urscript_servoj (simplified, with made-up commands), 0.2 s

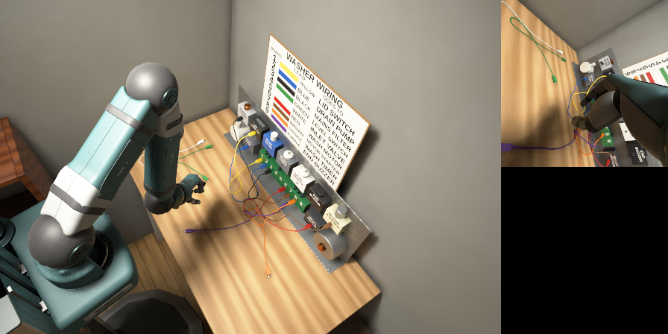R joints -13 51 144 -66 -24, 437 86 155, 32 -18 -93, 83 53 18, 15, tips 15 26 124, 15 67 125, 6 44 74. Torso joints 860. Base. Camera 110 -425 1134, 44 40 -80, 73 -68 7
servoj([-0.2245, 0.8957, 2.5137, -1.1482, -0.4276])
rq_move(215)
set_thumb([0.015, 0.026, 0.124])
set_index([0.015, 0.067, 0.125])
set_middle([0.006, 0.044, 0.074])
set_torso([0.860])
set_base([0.000, 0.000, 0.0000])

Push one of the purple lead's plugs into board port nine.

servoj([-0.2765, 0.9303, 2.5269, -1.2271, -0.6770])
rq_move(214)
set_thumb([0.015, 0.025, 0.124])
set_index([0.015, 0.068, 0.126])
set_middle([0.006, 0.043, 0.075])
set_base([0.000, 0.000, -0.0002])
